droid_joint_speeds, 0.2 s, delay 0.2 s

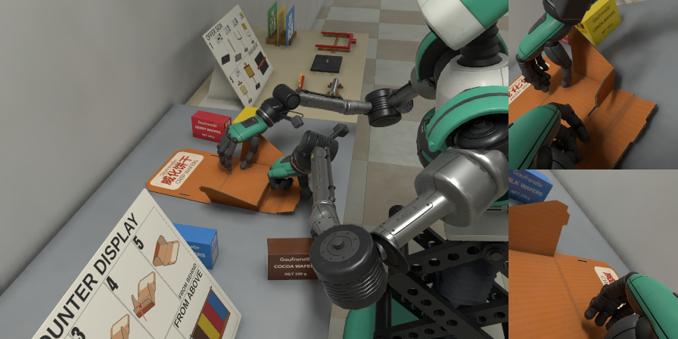R joints 40 32 -34 106 45 -57 0, 571 -65 23, 21 17 -96, 73 62 27, 27, tips 15 27 124, 21 68 125, 4 69 125, -12 68 121, -28 71 109. L joints 72 47 -80 129 44 -63 56, 406 1 13, -10 -14 -98, -85 52 1, 30, tips 16 -16 107, 16 -77 108, 6 -44 74, -10 -41 66, -21 -39 60. Torso joints 188. Base. Camera 271 911 683, 21 -81 -55, -97 -24 -1

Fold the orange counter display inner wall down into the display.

[0.00, 0.00, 0.00, 0.01, -0.01, 0.00, 0.01, 0.49, 0.000, 0.000, 0.000, 0.000, 0.000, 0.000, 0.000, 0.000, 0.000, 0.000, 0.000, 0.000, 0.000, 0.000, 0.000, 0.24, -0.39, 0.03, -0.58, 0.89, -0.55, -0.38, 0.74, 0.000, 0.000, 0.000, 0.000, 0.000, 0.000, 0.000, 0.000, 0.000, 0.000, 0.000, 0.000, 0.000, 0.000, 0.000, 0.000, 0.000, 0.000, 0.00]
